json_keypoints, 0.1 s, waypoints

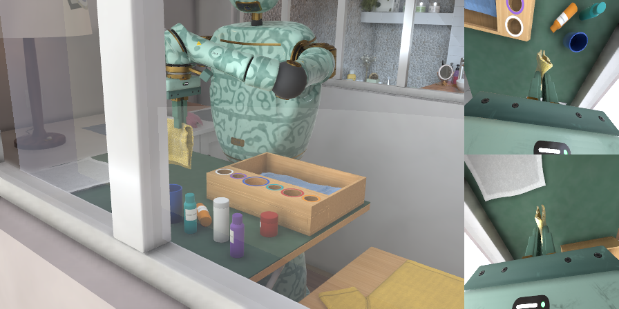R 501 -81 222, 0 0 -100, -100 0 0, 6. L 502 106 221, 0 0 -100, 100 -1 0, 5. Base. Camera 1324 1026 517, -71 -64 -30, -67 74 1
{"right": {"points": [501.3, -80.3, 342.4, 514.4, -80.8, 222.4, 488.5, -80.7, 222.4]}, "left": {"points": [502.1, 106.7, 340.8, 514.7, 106.0, 220.8, 489.2, 106.3, 220.9]}, "base": [0.0, 0.0, 0.000]}

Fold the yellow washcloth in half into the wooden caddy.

{"right": {"points": [473.0, -76.5, 343.2, 486.1, -77.1, 223.2, 459.0, -76.1, 223.3]}, "left": {"points": [471.2, 114.2, 346.1, 482.6, 113.3, 226.0, 458.6, 114.3, 226.2]}, "base": [0.5, 0.0, 0.000]}
